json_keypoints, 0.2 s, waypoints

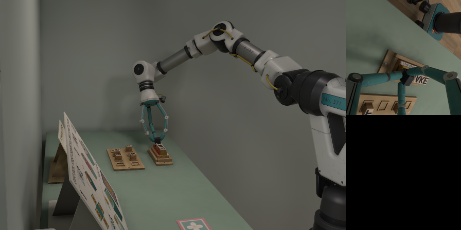R 351 -598 864, -5 53 -85, 20 83 51, 15, tips 0 -9 197, 16 6 198, -15 4 198. Base. Camera 911 639 1331, -43 -86 -26, -90 43 8
{"arm": {"points": [356.3, -661.3, 965.1, 347.4, -612.0, 854.7, 354.3, -583.1, 872.4], "thumb": [0.0, -9.1, 197.2], "index": [15.7, 5.7, 198.4], "middle": [-14.8, 4.3, 198.5]}, "base": [0.0, 0.0, 0.000]}

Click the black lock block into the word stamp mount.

{"arm": {"points": [356.2, -661.1, 963.4, 349.0, -606.3, 856.5, 353.1, -589.2, 866.9], "thumb": [0.0, -9.8, 197.2], "index": [6.8, 4.0, 195.7], "middle": [-5.3, 2.9, 195.9]}, "base": [-0.1, 0.2, 0.000]}
